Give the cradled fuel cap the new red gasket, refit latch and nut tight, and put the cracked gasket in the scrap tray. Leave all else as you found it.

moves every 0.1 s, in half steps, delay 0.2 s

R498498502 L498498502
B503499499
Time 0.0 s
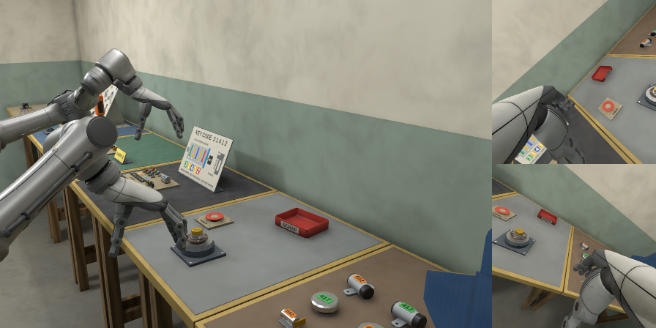C517 R447594439500600500595500530104t509490633i525612635m507613635r489613631e390573356 L430571570500600500404500470104t509510633i525388635m506387635r489387631e347559619

B511495497
B522490494
B533485492
B542481489
B549478487
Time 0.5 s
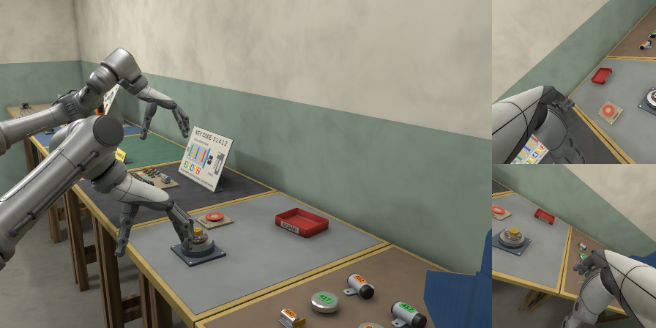C517 R454594436500600500596500528104t509490633i525612635m507613635r489613631e398573354 L439571567500600500404500472104t509510633i525388635m506387635r489387631e358559617

L496498498 B552476486
B552476487
B549477487
R494496499 B544480488
B537483490
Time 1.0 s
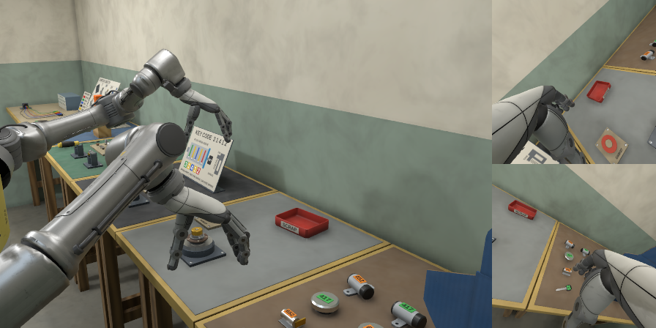C517 R481595424500600500597500524104t509490633i525612635m507613635r489613631e420573345 L472572555500600500403500476104t509510633i525388635m506387635r489387631e392559610

B528488493
B517493496
hold
hold
hold
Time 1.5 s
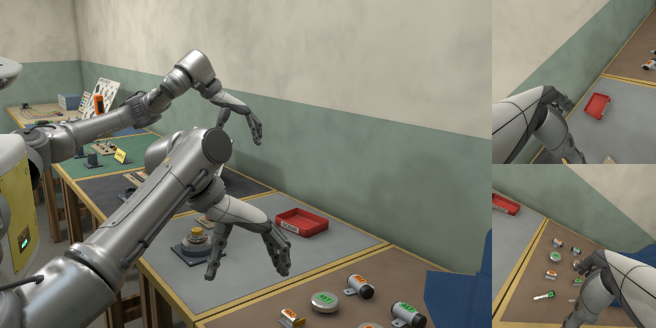C517 R494595418500600500598500522104t509490633i525612635m507613635r489613631e430573340 L488572550500600500402500479104t509510633i525388635m506387635r489387631e409559606

hold
hold
hold
hold
hold
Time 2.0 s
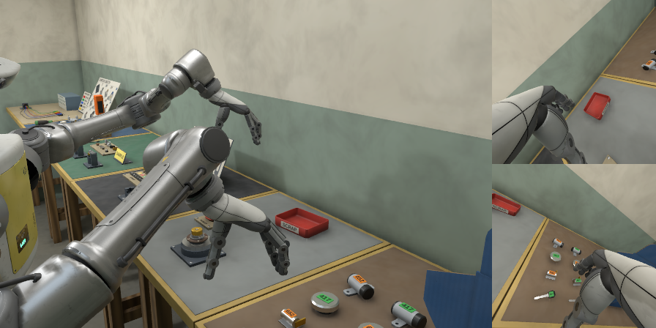C517 R493595418500600500598500522104t509490633i525612635m507613635r489613631e430573340 L487572550500600500402500479104t509510633i525388635m506387635r489387631e409559606

hold
Ri498500500m499486499r500495501
Ri495500500m498458489r499471498
Ri493500500m499441463r499437474
Ri494500499m501454449r500439447
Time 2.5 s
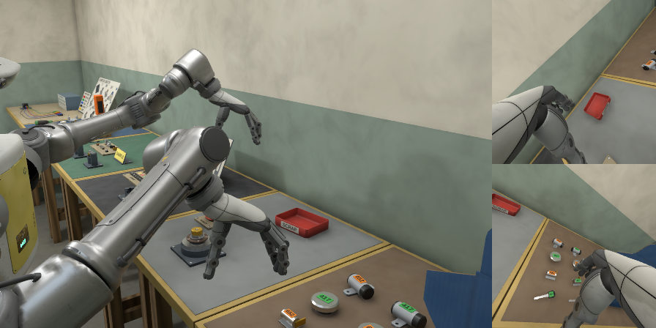C517 R493594418500600500598500522097t509490633i523612635m505593633r488603632e430573340 L487571550500600500402500479104t509510633i525388635m506387635r489387631e409559606

Rm502479460r506467449
Rm501495482r502493469
Rm501499495r500498491
Rm500500498r500500495
hold
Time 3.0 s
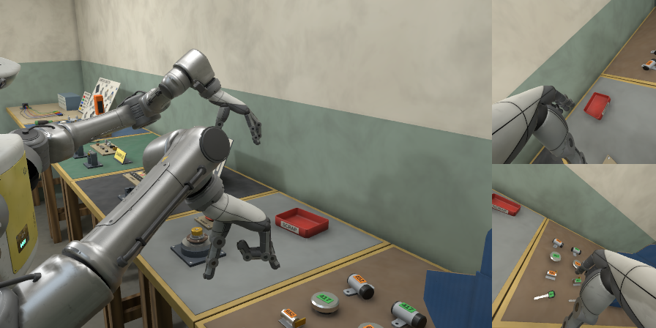C517 R493594418500600500598500522071t509490633i517608636m507547581r490543575e430573340 L487571550500600500402500479104t509510633i525388635m506387635r489387631e409559606

Li498500500m499513500r500505501
Li495500500m499542489r499529498
Li493500500m500560463r499563474
Li494500500m501547448r500561447
Lm502521459r506533449
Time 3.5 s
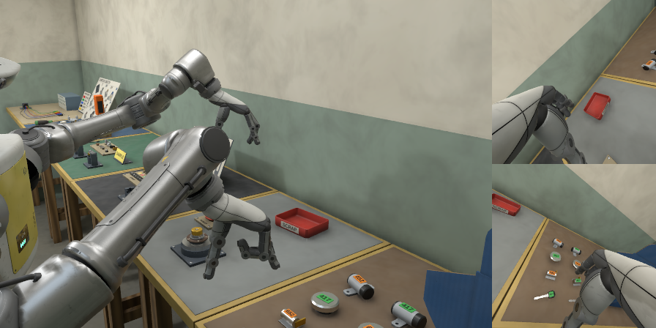C517 R493594418500600500598500522071t509490633i517608636m507547580r490543572e430573340 L487571550500600500402500479084t509510633i520387635m505432621r484424627e409559606

Lr502507469
Lr500502491
Lr500500495
R498498502t500503501i499502500 Lt500497501i499505501
R494500513500498500500t501506501i500498500 L495502506500504500500t501494501i500509501
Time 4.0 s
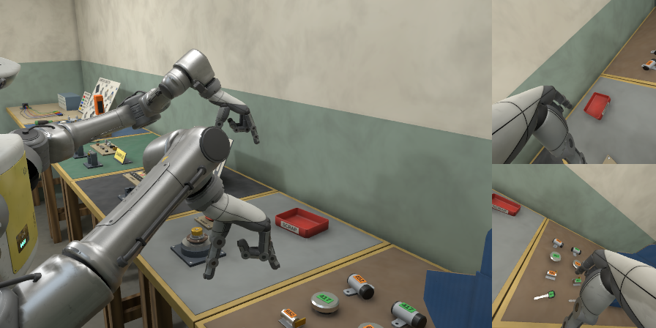C517 R493594418500600500598500522071t509490633i517608636m507547580r490543572e430573340 L487571550500600500402500479073t509510633i517388634m507453581r490458574e409559606

R489500527500494500500t502509501i500494500 L491508511500510500500t502491501i500511501
R481500548500490500500t502510500i500491500 L484514518500516500500t502490500i500511500
R475500566500486500500t502509500i500491500 L479516526498522498500t502491500i500505500
R469502583500482500500t502509498i500490497 L474522533498530498500t502491500i500505500
R465502595500478500500t502509495i500490494 L472526537500534500500t501497500i500505500
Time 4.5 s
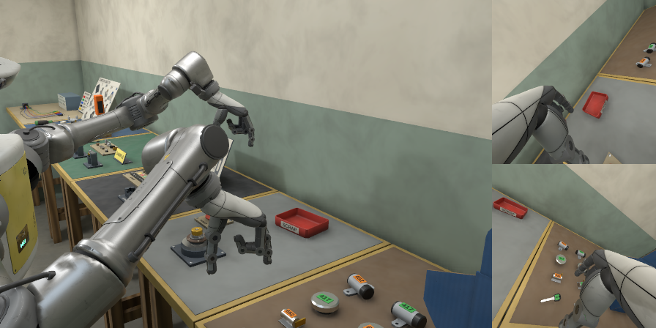C517 R490595427500600500596500528054t511503634i516599636m507547580r490543572e435575344 L485574553500600500401500489053t511497634i516403635m507453580r490457572e404562610

R463504601500476500500t503510492i500490491 L470528539500536500500t501497500i500504500
R462504602500476500500t503510490i500491491 L470530539498536500500t500498500i500504500
R462504602500476500500t502510493i500496495 L470530539498538500500t501485499i501515499m500500497r500500497
R462504602500478500500t501502496i500496497e559522581 L470528539498538500500t500500499i499500500m500500499r500500499
R463504601502478500500t500500499i500496499 L470528539500536498500t500501500i500496500m500500501
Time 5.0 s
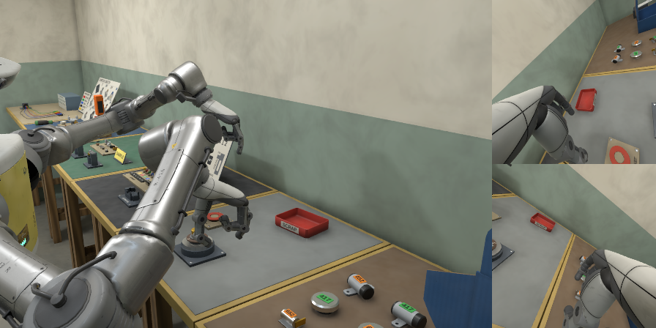C517 R481596452500600499588501547030t514519623i517583624m507547580r490543572e450578361 L478582562501600500402501521040t512489634i517412635m507453580r490457571e389567619

R463504601502476500500 L470528537500536498500t499506500i499492500r500500501
R463504601502476498500t500501500 L470528537500536500500i500497500m500500501r500500501
R463506601500476498500t500503500 L470528537498536500500
R463510599500476500500t500502500i500498499r500500499 L472528535498536500500
R465516599502476500500t500508499i501491498m500500498r500501498e526516589 L472528535500536500500
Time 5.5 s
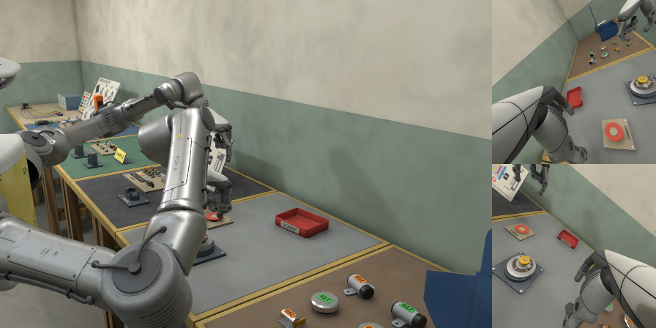C517 R472598479500600499577500564027t515520622i517579623m507547580r490543572e462580383 L470590573502600499415502552044t512491634i516407635m507453580r490457571e376571625

R468526591502482500500t500501500i500501500m500499500r499500500e521526585 L475524529500532500500
R466536585502488500500t500501500m500500501r500500501e515530580 L479518524500526500500
R472542571502494500500i499505501m500500501 L484514516500518500500
R478542556 L489506511500512500500
R484536534 L492504503
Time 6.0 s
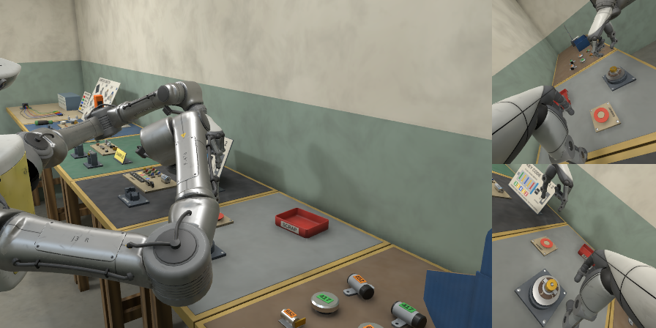C517 R464606503500600499567501574024t515523622i517579623m507547580r489543572e468585405 L465596580502600498431503572044t512491634i516407635m507453580r490457571e369573626

R490524519 L496500500502502502500
R495512508
hold
hold
hold
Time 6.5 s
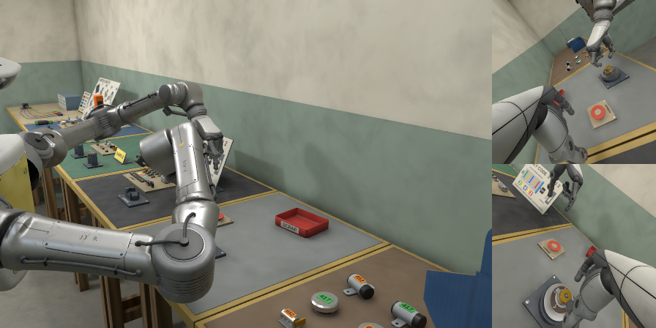C517 R462612508500600500567500574024t515523622i517579623m507547580r489543572e468588410 L464597581501600499433502574044t512491634i516407635m507453580r490457571e369573626

hold
hold
R498496498 L498496496
R498496496
L496496496
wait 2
R498500498500508500500
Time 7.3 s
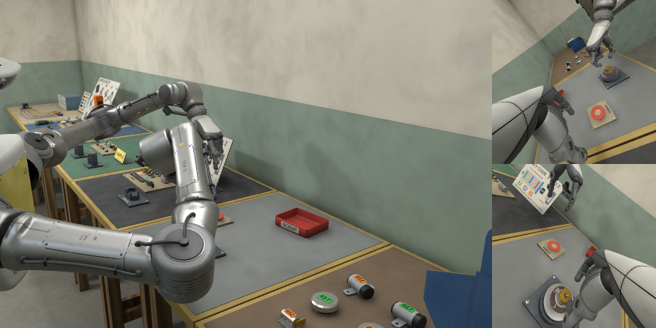C517 R462611508500600500567500574024t515523622i517579623m507547580r489543572e468588410 L464596581501600499433502574044t512491634i516407635m507453580r490457571e369573626

R498502498500520500500
R498506498500534500500
R498508500500544500500
R498510500500554498500e506468537
R500512498500562498500e505436545
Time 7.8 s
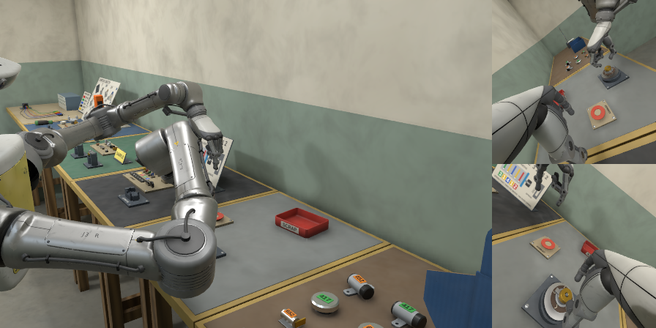C517 R462613508499600500581500558024t515523622i517579623m507547580r489543572e468586414 L464596581501600499433502574044t512491634i516407635m507453580r490457571e369573626

R500512498500566498500e505418549
R500512498498568500500e500418556 Le506498499
R500510498498564500500e496428558
R500508498500556500500e492440553
R498508496500544500500e491454541
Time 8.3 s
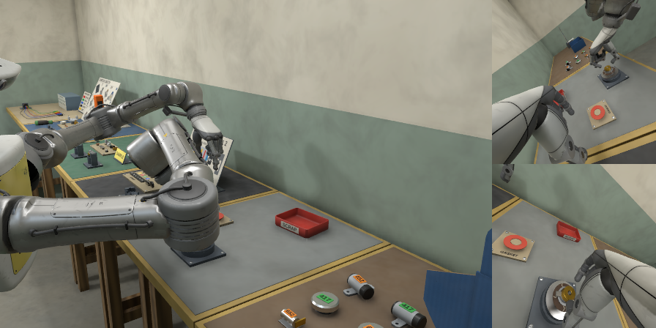C517 R462616508500600500600500505024t515523622i517579623m507547580r489543572e469568427 L464596581501600499433502574044t512491634i516407635m507453580r490457571e369572626

R498506498500534500500e492466533
R498508498500524500500e493478527
R498510498500520500500e496488520
R498512498500518500500e496494518
R500510498500516500500e496494516
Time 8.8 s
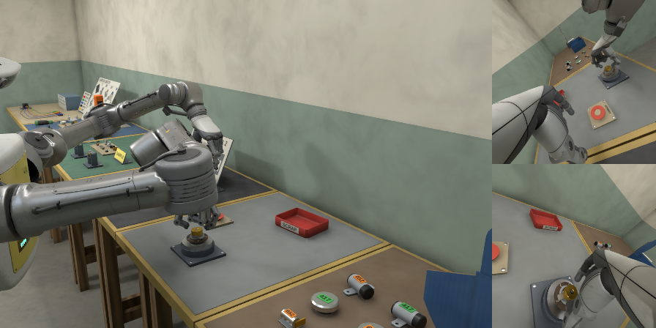C517 R462619508500600500597500475024t515523622i517579623m507547580r489543572e467560435 L464596581501600499433502574044t512491634i516407635m507453580r490457571e369572626

R500510498500514500500e496496516
R498508498500512500500e496494514
R498506498500508500500e497496512
hold
hold
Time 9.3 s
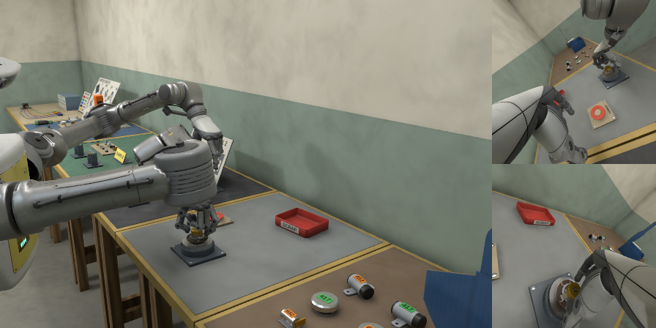C517 R463622508500600500593500463024t515523622i517579623m507547580r489543572e466558438 L464596581501600499433502574044t512491634i516407635m507453580r490457571e369572626

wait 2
R496502498e498490504
R496504500e498488504
R496502500e498488504
R498502498e495484508
R498504498e495482506
